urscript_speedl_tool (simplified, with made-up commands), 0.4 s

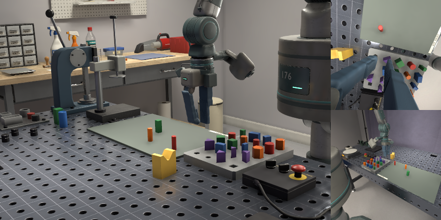R 96 312 1159, 1 100 1, 82 -1 58, 23. Base. Camera 425, -1 24 97, 100 4 0

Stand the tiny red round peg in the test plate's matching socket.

speedl(in_tool([0.118, -0.054, 0.009, 0.02, 0.00, 0.67]), a=5)
rq_move(189)
set_base([0.000, 0.000, 0.000])
